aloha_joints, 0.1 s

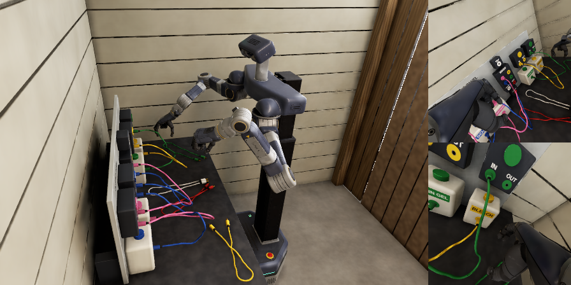R joints 63 85 -98 112 46 -69 78, 497 -252 146, 4 6 -100, 95 -31 2, 66, tips 15 7 124, 24 87 125, 6 90 125, -10 40 66, -21 39 59. L joints 79 76 -36 99 102 -98 -4, 406 341 387, 12 -25 -96, -88 43 -22, 12, tips 15 -28 124, 16 -66 125, 6 -44 75, -10 -40 66, -21 -39 59. Torso joints 600. Base. Camera 621 1329 1014, -22 -83 -51, -97 25 2
[1.386, 1.325, -0.620, 1.737, 1.772, -1.705, -0.068, 0.13, 0.015, -0.028, 0.124, 0.016, -0.066, 0.125, 0.006, -0.044, 0.075, -0.010, -0.040, 0.066, -0.021, -0.039, 0.059, 1.104, 1.487, -1.717, 1.961, 0.807, -1.197, 1.364, 0.69, 0.015, 0.007, 0.124, 0.024, 0.087, 0.125, 0.006, 0.090, 0.125, -0.010, 0.040, 0.066, -0.021, 0.039, 0.059, 0.600, 0.000, 0.000, 0.000]

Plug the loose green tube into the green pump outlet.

[1.387, 1.323, -0.621, 1.738, 1.770, -1.704, -0.069, 0.13, 0.015, -0.028, 0.124, 0.015, -0.066, 0.125, 0.006, -0.044, 0.075, -0.010, -0.040, 0.066, -0.021, -0.039, 0.059, 1.180, 1.501, -1.712, 1.981, 0.879, -1.052, 1.180, 0.59, 0.015, 0.012, 0.124, 0.024, 0.082, 0.125, 0.006, 0.083, 0.125, -0.010, 0.040, 0.066, -0.022, 0.039, 0.060, 0.600, 0.000, 0.000, 0.000]
